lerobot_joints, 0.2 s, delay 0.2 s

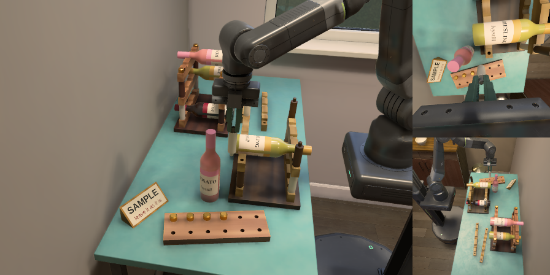R joints -31 32 80 0 68 -62, 524 202 271, 0 0 -100, -100 -4 0, 9. Torso joints 485. Base. Camera 452 985 757, 15 -82 -55, -98 -19 1
{"j1.pos": -30.8, "j2.pos": 31.8, "j3.pos": 80.3, "j4.pos": 0.1, "j5.pos": 67.5, "j6.pos": -61.7, "grip.pos": 8, "t1.pos": 485.3, "forward.pos": 0.0, "left.pos": 0.0, "turn_left.pos": 0.0}

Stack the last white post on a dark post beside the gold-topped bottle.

{"j1.pos": -29.1, "j2.pos": 27.8, "j3.pos": 86.4, "j4.pos": 0.0, "j5.pos": 65.8, "j6.pos": -63.3, "grip.pos": 0, "t1.pos": 485.2, "forward.pos": -0.1, "left.pos": 0.2, "turn_left.pos": 0.0}
